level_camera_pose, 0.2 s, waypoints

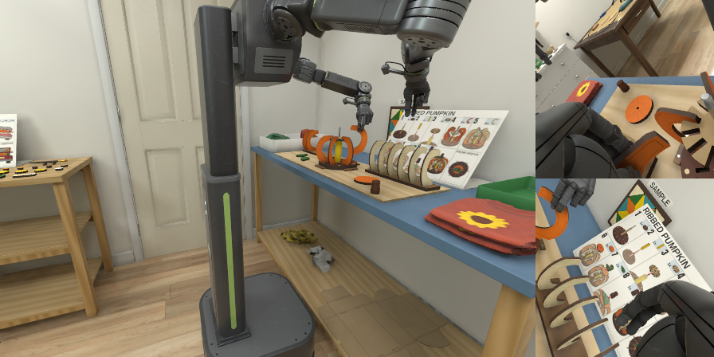R 463 27 843, 0 100 0, 62 0 78, 44, tips 13 11 104, 20 68 105, 5 68 106, -9 34 55, -18 33 50. L 421 107 1155, -3 100 -5, 15 6 99, 0, tips 12 -33 104, 20 -44 105, 6 -46 105, -8 -36 47, -18 -35 42. Base. Camera 1088, 0 28 96, 100 1 0
R616507461500600500562500578044t500500500i500500500m500500500r500500500l500500500 L605527539497600495515506599000t500500500i500500500m500500500r500500500l500500500 B500500500

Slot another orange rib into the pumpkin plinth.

R615507461500600500562500578044r500501499 L605529539497600495516505599000t506466479i494519489m498518489r500501501
